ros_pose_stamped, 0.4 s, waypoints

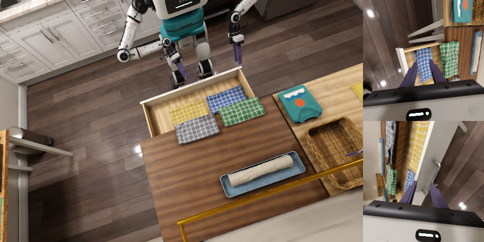R 367 -108 786, 76 21 -62, -59 -17 -79, 46. L 468 231 900, 54 -1 -84, 84 0 54, 41. Base. Camera 1152 -217 1976, -37 -2 -93, 30 94 -14
right_pose: {position: {x: 0.3665, y: -0.1077, z: 0.7856}, orientation: {x: -0.716, y: 0.543, z: -0.265, w: 0.348}}
right_gripper: {position: 0.0458}
left_pose: {position: {x: 0.4675, y: 0.2313, z: 0.9001}, orientation: {x: 0.680, y: 0.676, z: 0.198, w: 0.201}}
left_gripper: {position: 0.0407}
base: {forward: 0.0000, left: 0.0000, turn_left: 0.000}

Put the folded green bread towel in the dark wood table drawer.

right_pose: {position: {x: 0.3851, y: -0.0918, z: 0.8333}, orientation: {x: -0.716, y: 0.588, z: -0.240, w: 0.290}}
right_gripper: {position: 0.0518}
left_pose: {position: {x: 0.4893, y: 0.2312, z: 0.8987}, orientation: {x: 0.673, y: 0.674, z: 0.216, w: 0.216}}
left_gripper: {position: 0.0507}
